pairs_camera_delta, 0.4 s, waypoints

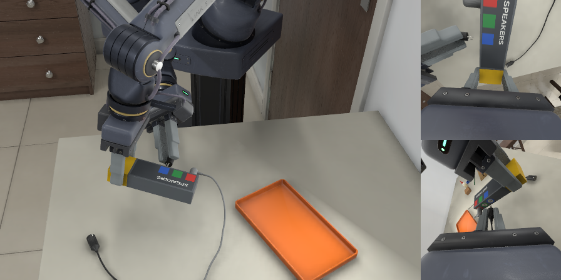R -77 27 880, 15 89 -43, -82 36 45, 12. L -152 48 832, -18 79 59, -19 56 -81, 47. Camera 700, 0 -75 -66

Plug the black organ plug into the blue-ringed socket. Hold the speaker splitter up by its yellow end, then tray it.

R: position x=+0 y=+1 z=-3 rotation rx=-0.2 ry=-0.1 rz=+0.0 grip=-12 | L: position x=+1 y=+0 z=-1 rotation rx=-0.1 ry=+0.6 rz=+0.2 grip=-10
